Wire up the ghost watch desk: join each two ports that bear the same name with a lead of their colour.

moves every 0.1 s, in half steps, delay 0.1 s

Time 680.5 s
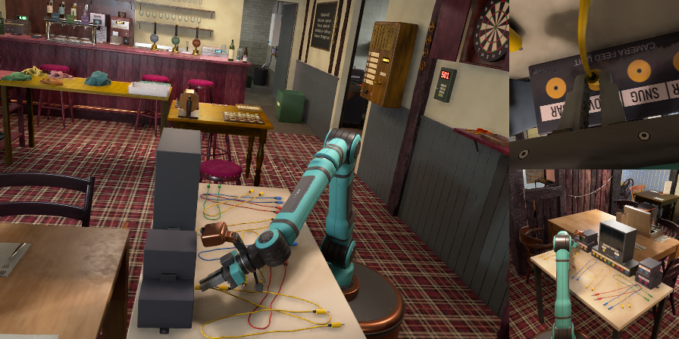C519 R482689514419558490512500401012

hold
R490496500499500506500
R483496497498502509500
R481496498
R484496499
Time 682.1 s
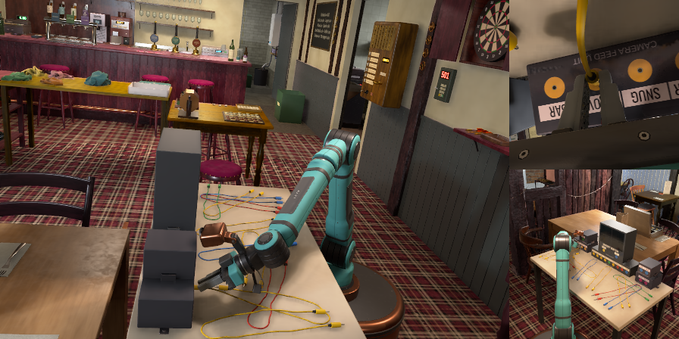C519 R481689514418557491511501401012

hold
R503494503500500500519
hold
hold
R502496502
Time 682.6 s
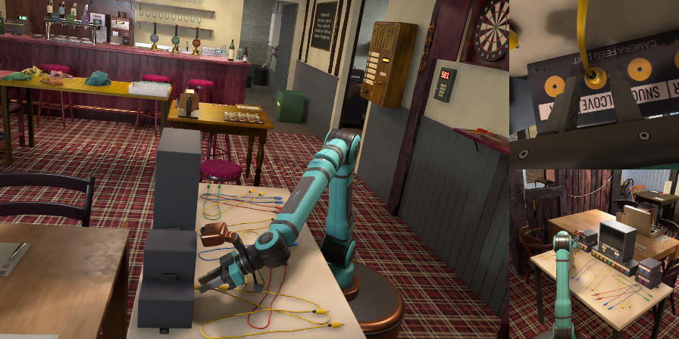C519 R482688514418556491511501401031

R517484503500498498500
R534468505499494496500
R553456507501482487500
R562452505502472481500
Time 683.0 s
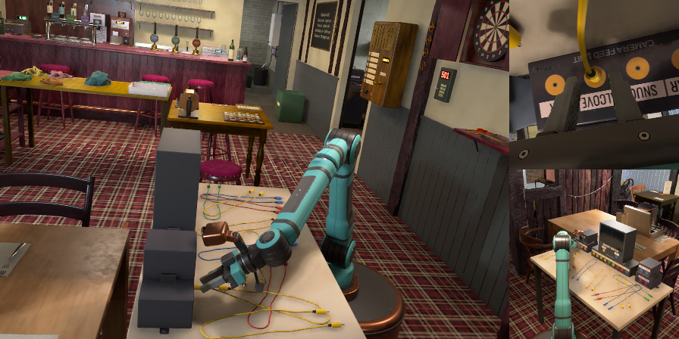C519 R483687514418557491512501401031

R566458502504460479500
R563470499504454481500
R559480498503448487500
R553488497502446491500
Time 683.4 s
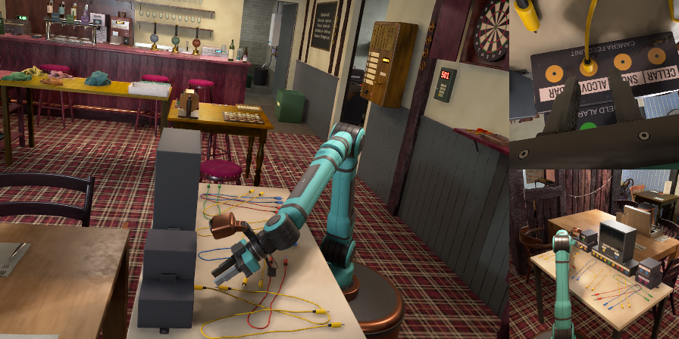C519 R492681515427565479528501404031

R548492496503446493500
R546496496501446496500
R546496494501444496500
R546498496502444498500
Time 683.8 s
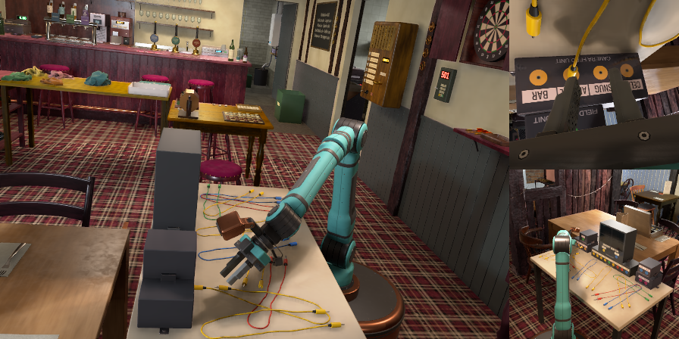C519 R500680514438568462553501415031

R544498497502444498500
R542498497502446498500
R542496495500446498500
R544496495500448498500
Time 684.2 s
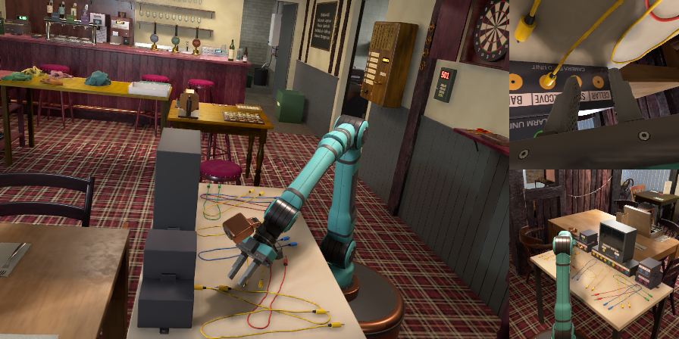C519 R506681513452570447575501434031

R544498497502446498500
R544496497502446500500
R546496494502444500500
R548496494502444500500
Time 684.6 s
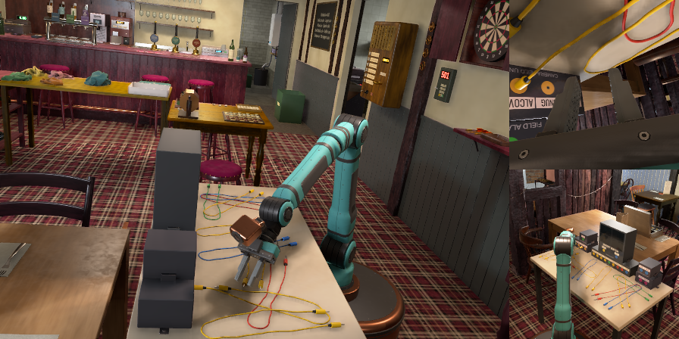C519 R513681512469571437590500456031

R548496496502444498500
R548496496502444498500
R546496496502442498500
R546498496502442500500
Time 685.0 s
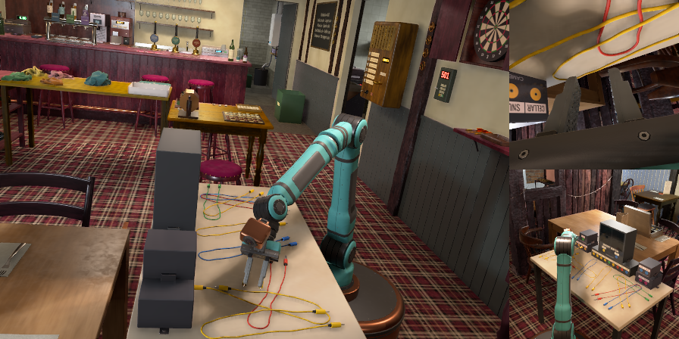C519 R519681511488572432599500483031

R547498498502444500500
R547498498502444500500
R547498500502444500500
R547498500502444500500
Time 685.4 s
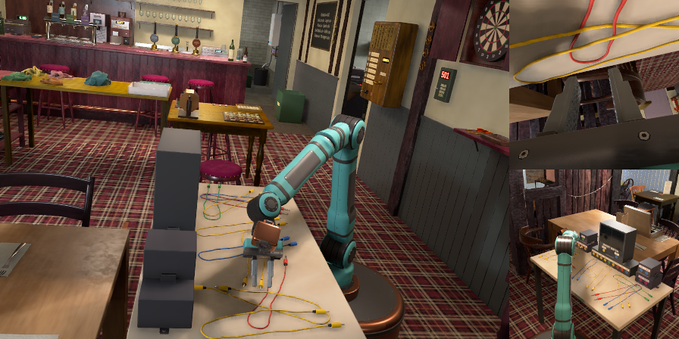C519 R526681510508573432599501512031

R545498499502444500500
R545498499504444499500
R545498499504444499500
R547498500502444502500
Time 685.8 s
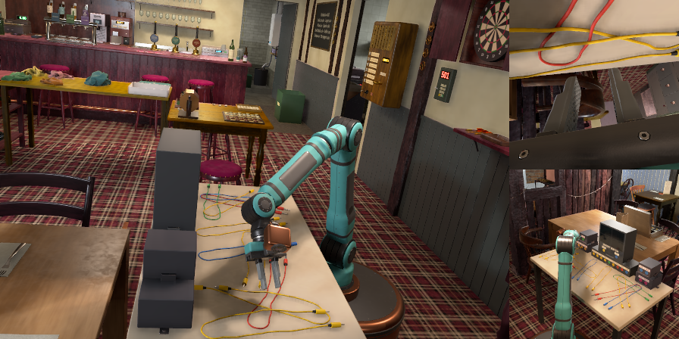C519 R533682510527574438592500540031

R547498500502446502500
R547498502502446502500
R545498501502446502500
R545498501502444502500
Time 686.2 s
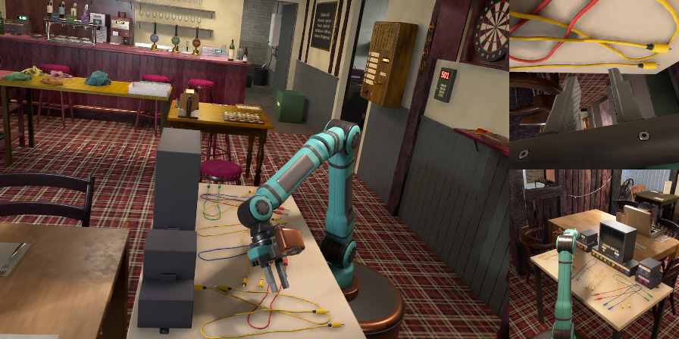C519 R540682510542575449577501564031

R543500501502444502500
R545498501502444502500
R546498503502444502500
R546498503502444502500
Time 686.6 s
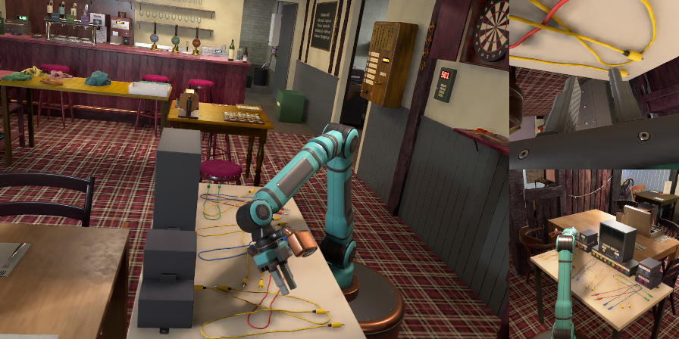C519 R546682509554576464555501583031

R544498503502444502500
R543500501502446502500
R543498501502446502500
R544498503500446502500
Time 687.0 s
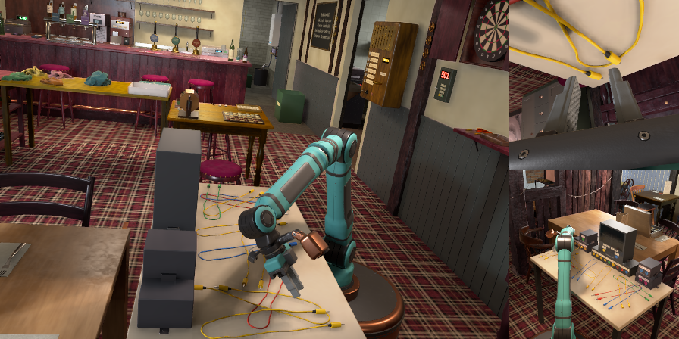C519 R553682509561577482529500596031

R542498503500446502500
R541498501500446502500
R535498503500454502500
R529498502500462502500
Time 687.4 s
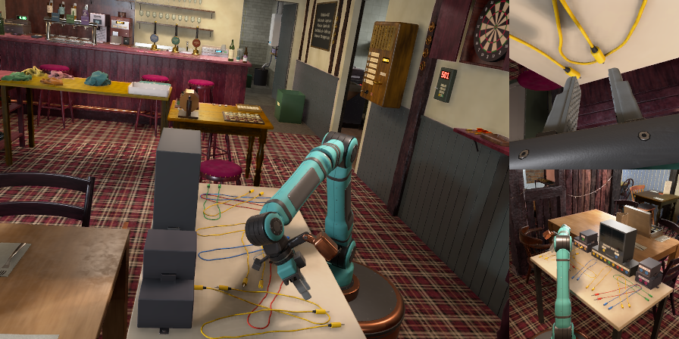C519 R559682509562578499501500600031

R521496502500474502500
hold
hold
hold
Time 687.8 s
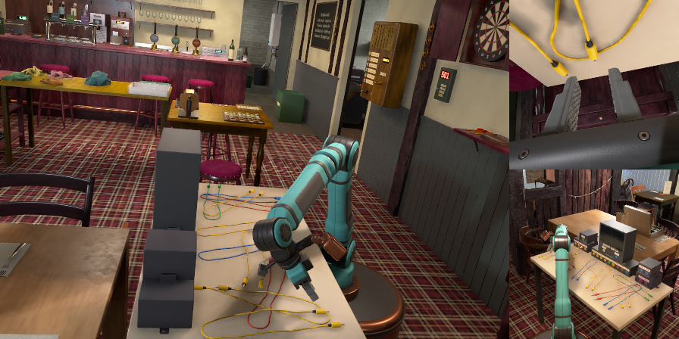C519 R562682509561579509485500599031

hold
R507504503501502494500
R511512504501502487500
R520526506503502477500
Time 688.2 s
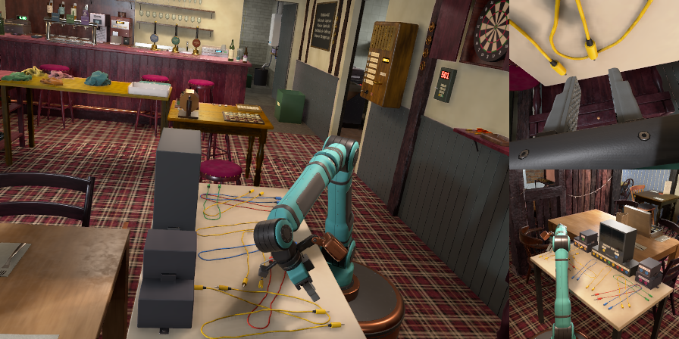C519 R563683509561578510484500599031

R528536506503502469500
R532546507505502464500
R532550507505502464500
R524548507504502471500
